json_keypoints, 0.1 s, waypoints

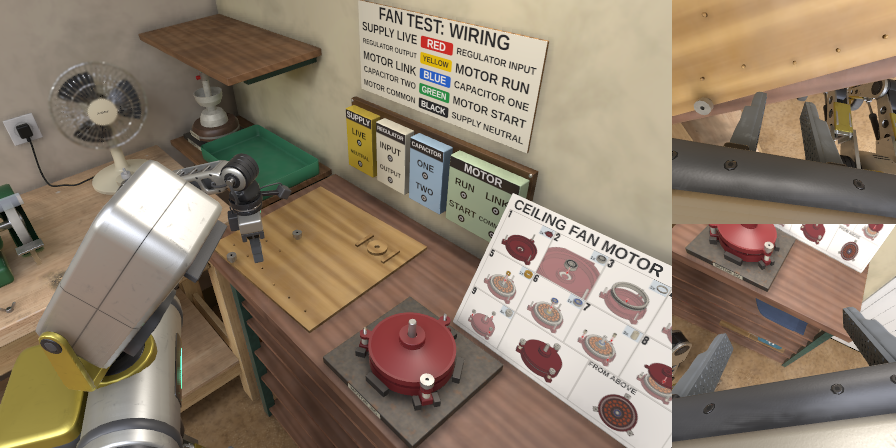R 269 -259 263, 66 46 -59, 74 -52 42, 110. L 253 382 113, 1 0 -100, -2 -100 0, 35. Base. Camera 267 -515 831, 15 78 -60, 97 -24 -7
{"right": {"points": [189.8, -315.2, 333.5, 220.5, -225.7, 235.2, 317.2, -293.2, 289.8]}, "left": {"points": [252.1, 382.7, 233.1, 252.3, 354.9, 113.1, 253.3, 409.9, 113.0]}, "base": [0.0, 0.0, 0.000]}

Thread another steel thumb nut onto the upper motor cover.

{"right": {"points": [189.6, -315.5, 333.7, 220.3, -225.9, 235.4, 317.0, -293.5, 290.0]}, "left": {"points": [241.9, 401.5, 230.7, 243.6, 374.3, 110.7, 239.2, 429.1, 110.8]}}
